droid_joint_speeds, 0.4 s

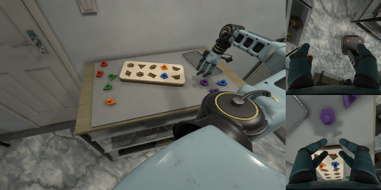R joints 81 115 -87 83 -75 81 23, 255 -659 115, 15 11 -98, -55 84 1, 29, tips 19 -22 131, 19 23 131, -19 22 131, -19 -23 131. L joints 156 86 -135 109 -79 108 -67, 381 421 247, 0 0 -100, 0 -100 0, 112, tips 19 66 131, 19 -66 131, -19 -66 131, -19 66 131. Torso joints 672. Base. Head -43 51. Camera 107 -53 547, 46 -43 -78, -68 -73 0

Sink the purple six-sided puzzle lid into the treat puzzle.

[-0.03, -0.05, -0.17, -0.15, 0.08, -0.16, -0.17, 0.74, 0.000, 0.000, 0.000, 0.000, 0.000, 0.000, 0.000, 0.000, 0.000, 0.000, 0.000, 0.000, 0.00, 0.00, 0.00, 0.00, 0.00, 0.00, 0.00, 0.00, 0.000, 0.000, 0.000, 0.000, 0.000, 0.000, 0.000, 0.000, 0.000, 0.000, 0.000, 0.000, 0.000, 0.000, 0.000, 0.000, 0.00, 0.00]
